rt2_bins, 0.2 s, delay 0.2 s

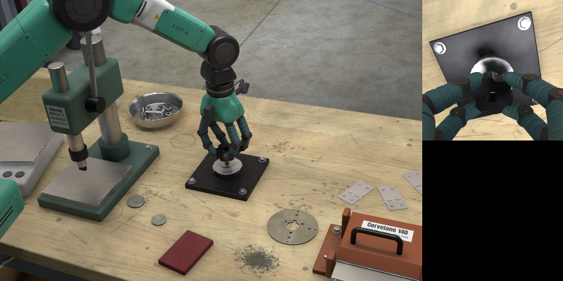R 435 -447 75, 0 0 -100, -41 -91 0, 20, tips 19 -16 144, 18 19 145, -18 16 144, -18 -20 145. Camera -597 -738 818, 79 25 -55, 24 -97 -9

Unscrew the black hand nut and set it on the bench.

0 128 128 128 128 128 211 246 128 128 128 128 128 128 128 128 128 128 128 128
